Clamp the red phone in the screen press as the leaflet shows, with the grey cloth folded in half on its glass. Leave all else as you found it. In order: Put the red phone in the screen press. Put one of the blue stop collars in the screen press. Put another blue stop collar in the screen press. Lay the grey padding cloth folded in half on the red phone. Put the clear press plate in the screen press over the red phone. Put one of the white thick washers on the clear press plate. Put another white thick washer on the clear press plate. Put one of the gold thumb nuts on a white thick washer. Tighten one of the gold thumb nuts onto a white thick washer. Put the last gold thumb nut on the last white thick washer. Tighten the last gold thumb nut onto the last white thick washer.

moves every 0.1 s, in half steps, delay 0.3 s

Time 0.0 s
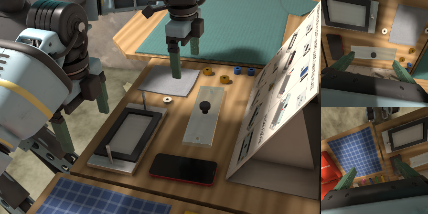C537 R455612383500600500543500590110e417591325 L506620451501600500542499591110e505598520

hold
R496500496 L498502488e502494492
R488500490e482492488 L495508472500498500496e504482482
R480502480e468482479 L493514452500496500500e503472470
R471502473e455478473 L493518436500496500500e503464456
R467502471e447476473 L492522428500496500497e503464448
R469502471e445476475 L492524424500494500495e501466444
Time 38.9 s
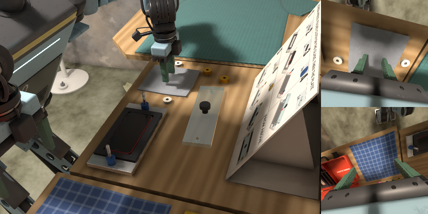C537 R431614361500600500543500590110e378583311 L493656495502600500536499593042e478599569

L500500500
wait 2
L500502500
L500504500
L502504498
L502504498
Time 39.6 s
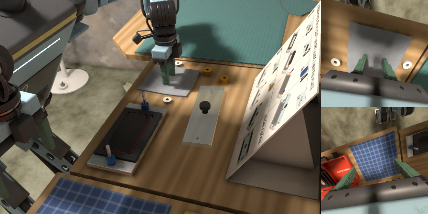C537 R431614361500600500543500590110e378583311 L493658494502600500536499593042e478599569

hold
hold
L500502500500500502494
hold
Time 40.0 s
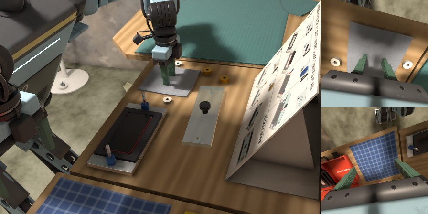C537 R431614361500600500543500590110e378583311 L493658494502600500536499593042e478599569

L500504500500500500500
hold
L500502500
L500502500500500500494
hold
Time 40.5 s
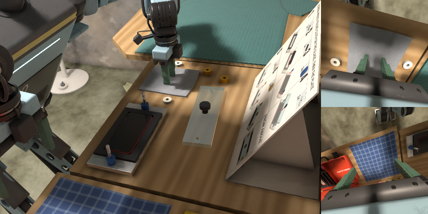C537 R431614361500600500543500590110e378583311 L493658494501600500536499593036e479599569

hold
hold
L500504500500500500495
hold
hold
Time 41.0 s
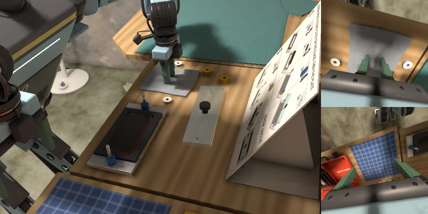C537 R431614361500600500543500590110e378583311 L493658494501600500536499593030e478599569

L500502500500500500495
hold
L500502500500500500495
hold
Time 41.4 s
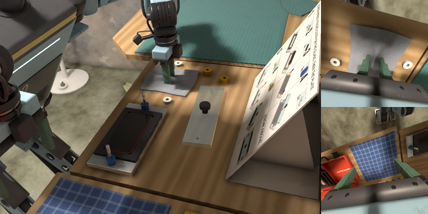C537 R431614361500600500543500590110e378583311 L493658494501600500536499593025e478599569

L500504500500500500494
hold
hold
hold
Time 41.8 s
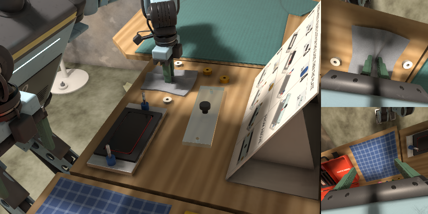C537 R431614361500600500543500590110e378583311 L493658494502600500536499593010e478599569

L500502500500500502497
L500502500500500502505
L500504500500500500514
hold
L498502500500500500494
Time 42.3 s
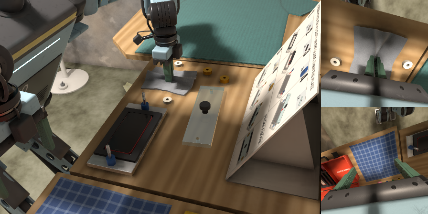C537 R431614361500600500543500590110e378583311 L493658494501600500536499593005e479599569

hold
L500504500500500500495
hold
L498502500500500500497
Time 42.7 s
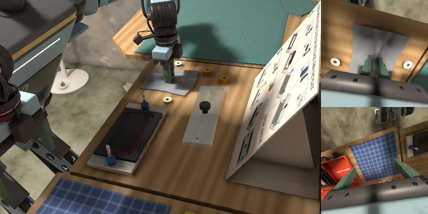C537 R431614361500600500543500590110e378583311 L493658494501600500536499593013e479600569

hold
hold
hold
hold
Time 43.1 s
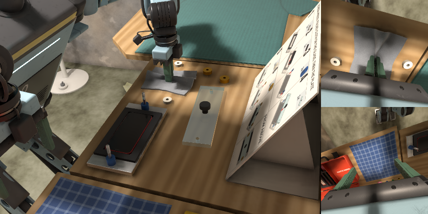C537 R431614361500600500543500590110e378583311 L493658494502600500536499593004e479600569

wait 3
L500492502
L500482502
L498468500
L498460500
L500456500
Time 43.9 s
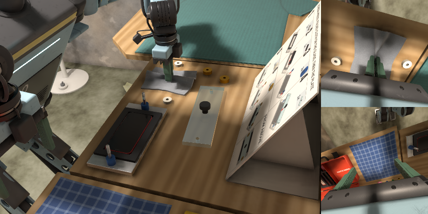C537 R431614361500600500543500590110e378583311 L493657494501600500536499593004e478599569

L500456500e504482496
L500456498502502502500
L500456496500504500500
L500458494500504500500
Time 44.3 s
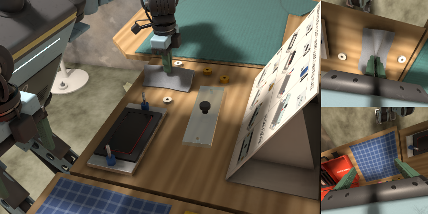C537 R431614361500600500543500590110e378583311 L493648494502600500536499593004e478597569

L498460490500506500500
L500460488500506500500
L500460490500506500500
L500468494
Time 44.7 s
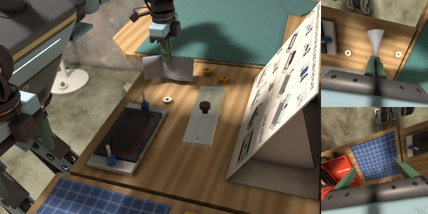C537 R431614361500600500543500590110e378583311 L493639493501600500538499592004e480594568

L500478496500504500500
hold
L502496500
hold
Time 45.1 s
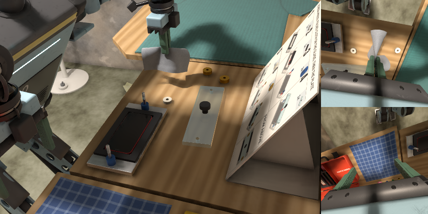C537 R431614361500600500543500590110e378583311 L493631491502600500542499591004e483592565

hold
hold
hold
hold
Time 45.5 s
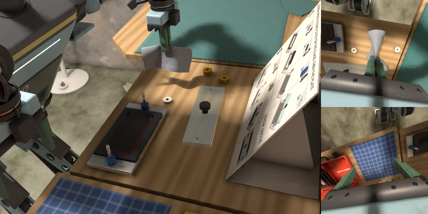C537 R431614361500600500543500590110e378583311 L493630491502600500542499591004e483592565

hold
hold
hold
hold
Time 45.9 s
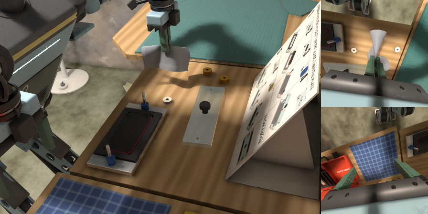C537 R431614361500600500543500590110e378584311 L493630491502600500542499591004e483592565

hold
hold
hold
hold
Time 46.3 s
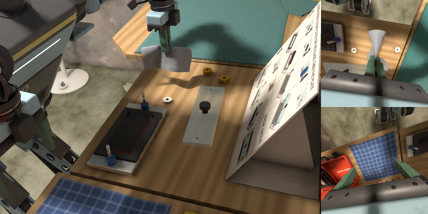C537 R431614361500600500543500590110e378583311 L493630491502600500542499591004e483592565

hold
hold
hold
hold
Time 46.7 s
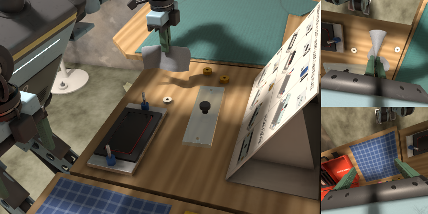C537 R431614361500600500543500590110e378583311 L493630491502600500542499591004e483592565

hold
hold
hold
hold
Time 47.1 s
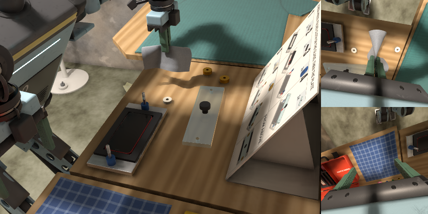C537 R431614361500600500543500590110e378583311 L493630491502600500542499591004e483592565

hold
hold
hold
hold
hold
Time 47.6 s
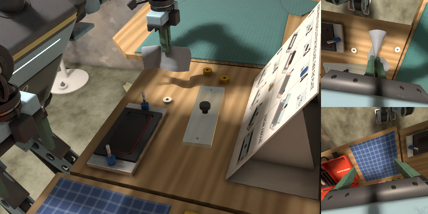C537 R431614361500600500543500590110e378583311 L493630491502600500542499591004e483592565

hold
hold
hold
hold
hold
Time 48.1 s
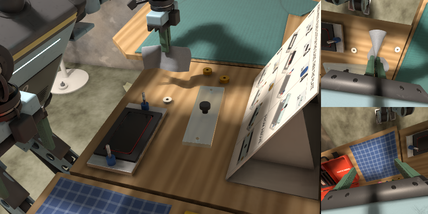C537 R431614361500600500543500590110e378583311 L493630491502600500542499591004e483592565

hold
L494490490502494500500
L487480476502486500500
L483468464500478500500
L479462458500470502500
Re500500500 L475466457500468502500e533474453
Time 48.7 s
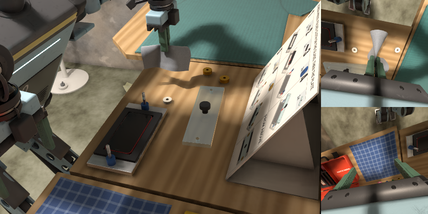C537 R431614361500600500543500590110e378583311 L492628489502600501537499593004e485591562

L473474457500468500500
L475486461500468500500
L475494463498468500500
L475498465498468500500
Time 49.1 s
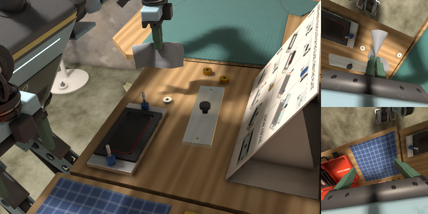C537 R431614361500600500543500590110e378583311 L486621480501600501516499599004e492587553

L473498467500468500500
L471500467500468500500
L471500465500468500500e515478458
L475500465500468500500e515482458
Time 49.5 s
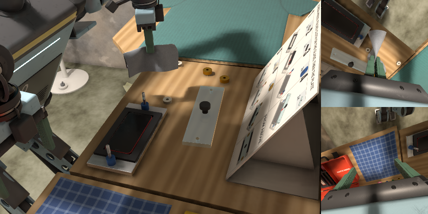C537 R431614361500600500543500590110e378584311 L481620473501600501495499600004e496585546

L475498465498468500500e513484460
L473498465498468500500
L473500467500468500500
L473502467500468502500
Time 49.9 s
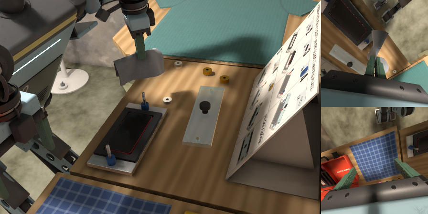C537 R431614361500600500543500590110e379584311 L475620465501600501471499596004e500581537

L473502467500468502500
L475502467500468500500
L477500467500468500500
L475500465498468500500
